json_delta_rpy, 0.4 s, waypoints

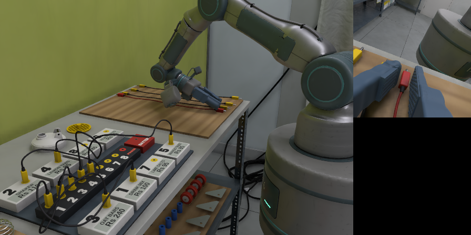R 270 -380 897, -82 41 -41, 40 91 10, 18. Base. Camera 395 750 1283, 2 -93 -36, -100 -2 0

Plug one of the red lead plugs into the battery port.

{"arm": {"position": {"x": -7.1, "y": 6.5, "z": -11.2}, "rotation": {"roll": 0.0, "pitch": 0.2, "yaw": -0.2}}, "base": {"forward": 0.0, "left": 0.1, "turn_left": 0.0}}
